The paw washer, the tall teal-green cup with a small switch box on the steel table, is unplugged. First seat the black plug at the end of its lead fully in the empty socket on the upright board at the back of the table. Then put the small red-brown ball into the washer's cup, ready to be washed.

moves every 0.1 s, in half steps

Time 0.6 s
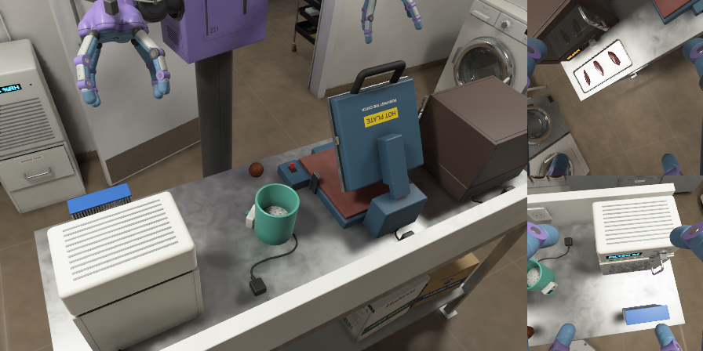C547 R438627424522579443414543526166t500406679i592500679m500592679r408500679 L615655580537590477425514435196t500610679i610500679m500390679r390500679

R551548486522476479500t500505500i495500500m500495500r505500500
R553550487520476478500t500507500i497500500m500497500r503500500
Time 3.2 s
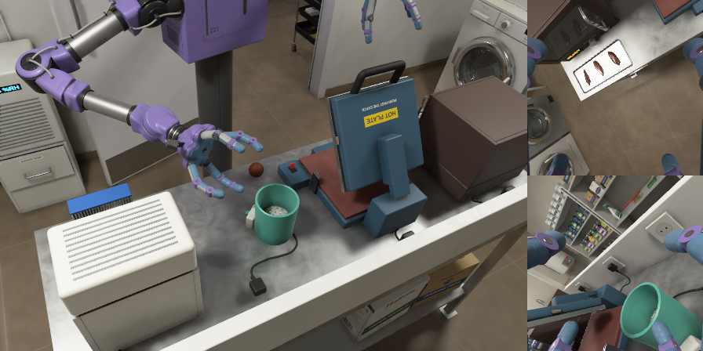C547 R494687433583508445501599516154t500413679i587500679m500587679r413500679 L615655580537590477425514435196t500610679i610500679m500390679r390500679

R491504518510536502500
R488504514516534504500
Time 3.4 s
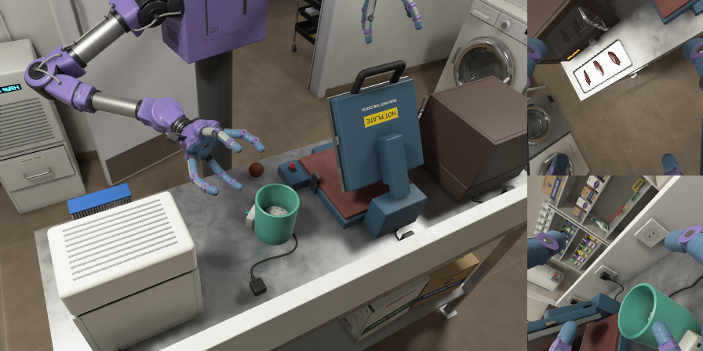C547 R493687434575511435502598520154t500413679i587500679m500587679r413500679 L615655580537590477425514435196t500610679i610500679m500390679r390500679

R488506513520528508500
R493508512523522512500
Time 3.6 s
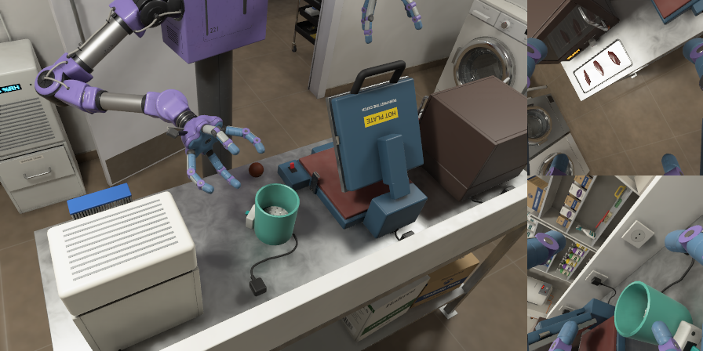C547 R491688435568519429502596527154t500413679i587500679m500587679r413500679 L615655580537590477425514435196t500610679i610500679m500390679r390500679

R502508512527516513500
R512510513531510515500
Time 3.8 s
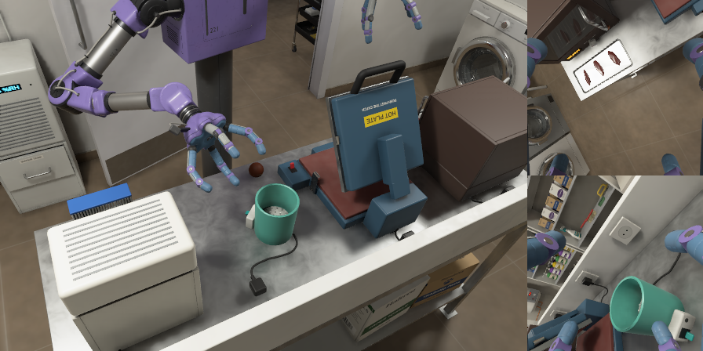C547 R491690437564529429499593537154t500413679i587500679m500587679r413500679 L615654580537590477425514435196t500610679i610500679m500390679r390500679

R520510515533502515500
R528510511533496513500
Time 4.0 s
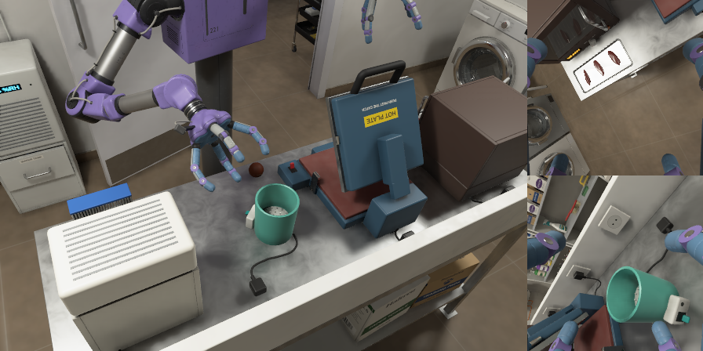C547 R494691438562541433494588548154t500413679i587500679m500587679r413500679 L615655580537590477425514435196t500610679i610500679m500390679r390500679

R532512506533492513500
R536512502535490514500
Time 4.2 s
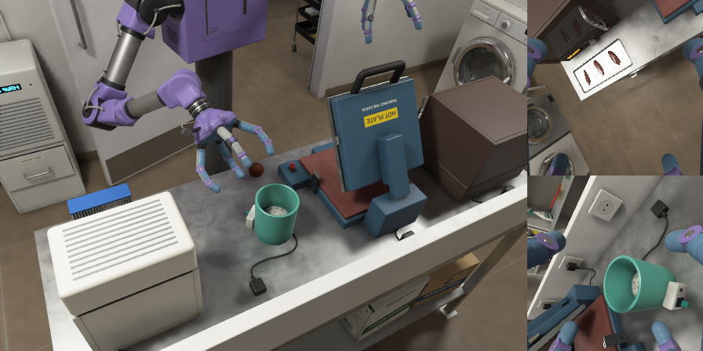C547 R498693439562552441488581558154t500413679i587500679m500587679r413500679 L615655580537590477425514435196t500610679i610500679m500390679r390500679

R536512495535488514500
R538512492536488512500
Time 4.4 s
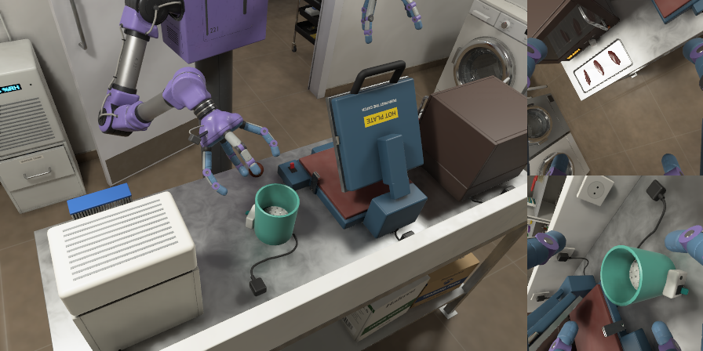C547 R502694439562562451482572567154t500413679i587500679m500587679r413500679 L615655580537590477425514435196t500610679i610500679m500390679r390500679

R538512487535490514500
R536512485533490515500
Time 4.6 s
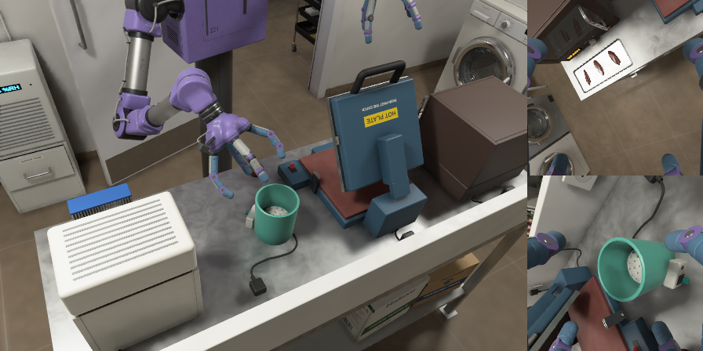C547 R506696438560570462476561575154t500413679i587500679m500587679r413500679 L615655580537590477425514435196t500610679i610500679m500390679r390500679

R540510482532490517500
R541508480531490519500
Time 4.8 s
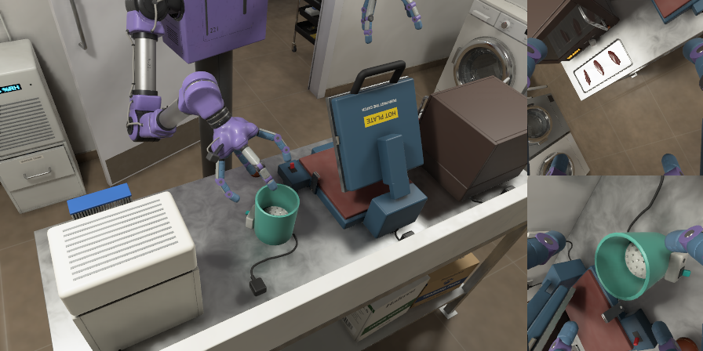C547 R510697436557578474469550581154t500413679i587500679m500587679r413500679 L615654580537590477425514435196t500610679i610500679m500390679r390500679

R545504479530488521500
R548504478527488524500
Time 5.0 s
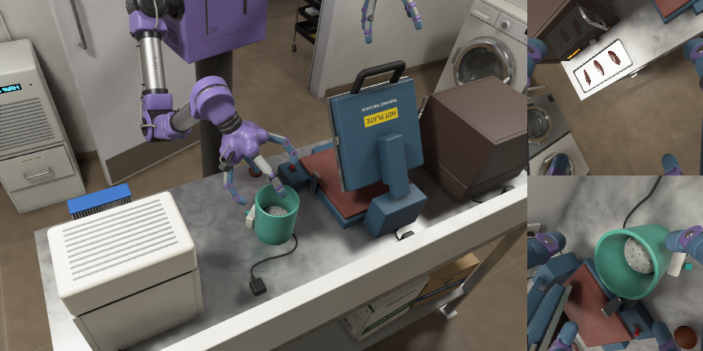C547 R515698434552584486462538584154t500413679i587500679m500587679r413500679 L615655580537590477425514435196t500610679i610500679m500390679r390500679

R547508480523490524500
R539518483515492521500
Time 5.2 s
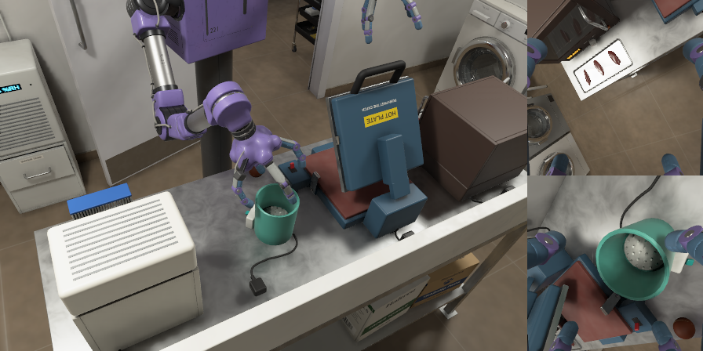C547 R520699433545589495456527585154t500413679i587500679m500587679r413500679 L615655580537590477425514435196t500610679i610500679m500390679r390500679

R526520489509496515500
R511512494503498508500
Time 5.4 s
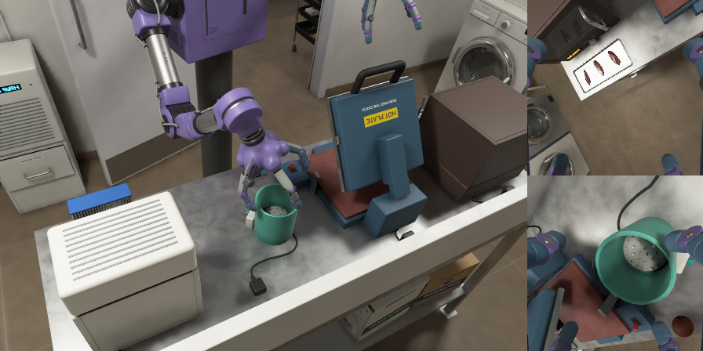C547 R522701432541591499453523585154t500413679i587500679m500587679r413500679 L615655580537590477425514435196t500610679i610500679m500390679r390500679

R501504498
hold
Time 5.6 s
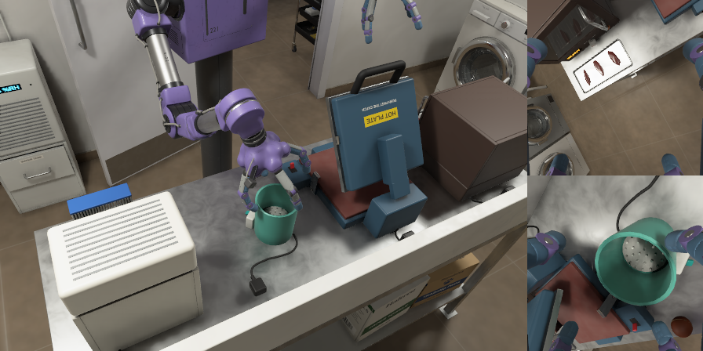C547 R522701432541591498453523585154t500413679i587500679m500587679r413500679 L615655580537590477425514435196t500610679i610500679m500390679r390500679

hold
R499518504
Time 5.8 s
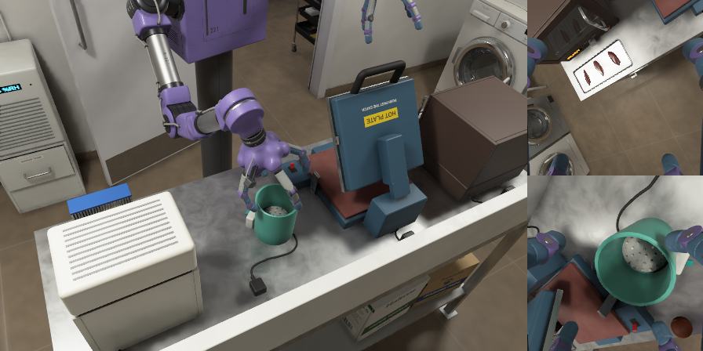C547 R522702432541591498453523585154t500413679i587500679m500587679r413500679 L615655580537590477425514435196t500610679i610500679m500390679r390500679

R497540507
R498560506
